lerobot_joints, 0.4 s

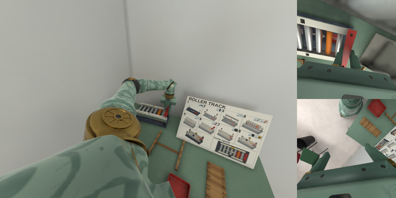R joints 147 35 -99 96 -96 133 -165, 379 -161 1319, 0 0 -100, 0 100 0, 110. L joints 74 78 -79 69 -118 93 13, 422 618 925, 0 0 -100, 77 -64 0, 21. Torso joints 345. Base. Head 72 32. Camera 92 86 1404, 27 81 -53, 95 -31 0
{"right_j1.pos": 146.6, "right_j2.pos": 34.8, "right_j3.pos": -99.0, "right_j4.pos": 95.9, "right_j5.pos": -96.1, "right_j6.pos": 133.3, "right_j7.pos": -165.4, "right_grip.pos": 100, "left_j1.pos": 74.0, "left_j2.pos": 78.0, "left_j3.pos": -79.3, "left_j4.pos": 68.5, "left_j5.pos": -117.7, "left_j6.pos": 92.7, "left_j7.pos": 12.6, "left_grip.pos": 19, "t1.pos": 345.5, "forward.pos": 0.0, "left.pos": 0.0, "turn_left.pos": 0.0, "pan.pos": 71.7, "tilt.pos": 31.7}

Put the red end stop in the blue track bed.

{"right_j1.pos": 146.6, "right_j2.pos": 34.7, "right_j3.pos": -99.0, "right_j4.pos": 95.8, "right_j5.pos": -96.1, "right_j6.pos": 133.3, "right_j7.pos": -165.4, "right_grip.pos": 100, "left_j1.pos": 71.7, "left_j2.pos": 76.9, "left_j3.pos": -79.4, "left_j4.pos": 67.1, "left_j5.pos": -116.1, "left_j6.pos": 89.6, "left_j7.pos": 13.3, "left_grip.pos": 0, "t1.pos": 345.5, "forward.pos": 0.0, "left.pos": -0.1, "turn_left.pos": 0.0, "pan.pos": 71.7, "tilt.pos": 31.7}
